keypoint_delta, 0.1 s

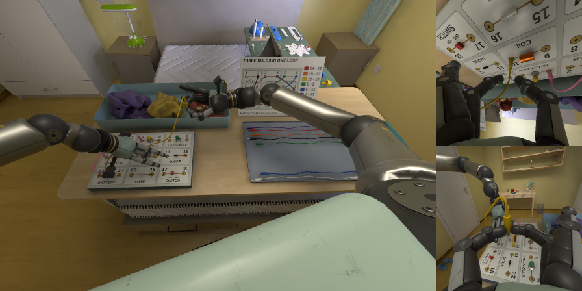R -111 402 449, -97 0 -25, -25 0 97, 5, tips 0 -13 129, 23 91 139, 0 9 130, -23 82 143. L -300 571 381, 30 87 40, -86 6 51, 18, tips 0 18 144, 23 -87 140, 0 -18 146, -23 -92 138. Base. Head -19 54. Camera 687, 0 81 58, 100 0 0

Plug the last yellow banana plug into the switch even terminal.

R472502462498500504501500496t500502499i500500500m500494496r500500500 L482459470498500501505499495t500502500i500487491m500498501r500495496 B500500500 E500500
